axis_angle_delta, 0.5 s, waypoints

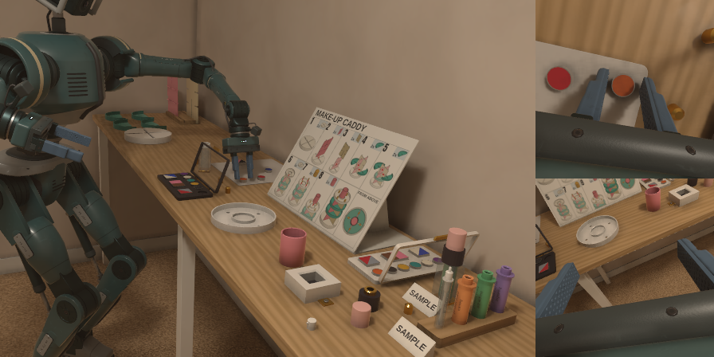R 385 -404 225, 83 44 -35, 47 -88 -1, 110. L 554 179 26, 23 -23 -94, -72 -70 0, 36. Base. Camera 1028 -1266 509, -25 92 -31, 96 28 7

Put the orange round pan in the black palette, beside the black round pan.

right position: 0.1 0.0 0.0; rotation: 0.49 -0.75 0.44 0.3
left position: 0.0 0.0 -0.4; rotation: -0.17 -0.59 0.79 0.5; gripper: 2.1
base: 0.0 0.0 0.0
